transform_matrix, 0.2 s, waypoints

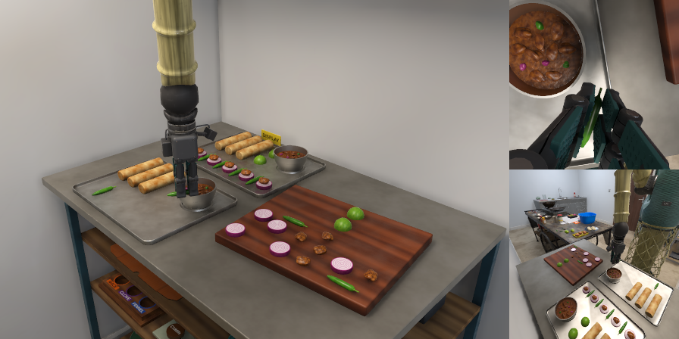R 675 -179 95, 0 0 -100, -66 -75 0, 11. Base. Camera -115 -866 639, 76 48 -43, 53 -85 0
matrix: 0.747 -0.664 0.001 0.675 -0.664 -0.747 -0.004 -0.179 0.003 0.003 -1.000 0.095; gripper: 0.011
base: 0.000 0.000 0.000

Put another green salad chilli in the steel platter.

matrix: 0.818 -0.575 0.000 0.670 -0.575 -0.818 0.001 -0.127 -0.001 -0.001 -1.000 0.096; gripper: 0.009
